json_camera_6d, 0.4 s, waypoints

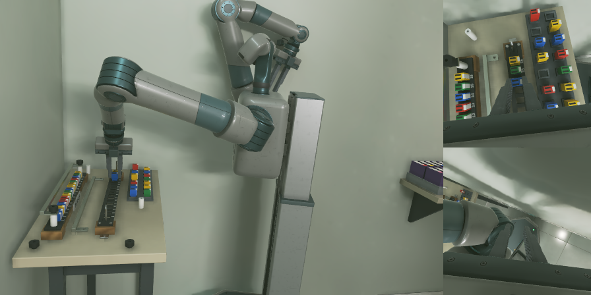R 227 -268 1630, -40 86 31, 84 22 50, 30. L -417 103 1406, -17 77 61, 97 3 22, 24. Base. Camera 545, 9 -96 -25
{"right": {"position": [0.227, -0.268, 1.630], "rotation": [-0.366, -0.459, 0.809, 0.838, 0.216, 0.501], "gripper": 0.030}, "left": {"position": [-0.417, 0.103, 1.406], "rotation": [-0.150, -0.633, 0.759, 0.975, 0.033, 0.221], "gripper": 0.024}, "base": [0.000, 0.000, 0.000]}

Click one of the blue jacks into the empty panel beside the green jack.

{"right": {"position": [0.227, -0.268, 1.629], "rotation": [-0.373, -0.463, 0.804, 0.835, 0.211, 0.508], "gripper": 0.030}, "left": {"position": [-0.418, 0.106, 1.415], "rotation": [-0.174, -0.517, 0.838, 0.975, 0.030, 0.221], "gripper": 0.000}, "base": [0.000, 0.000, 0.001]}
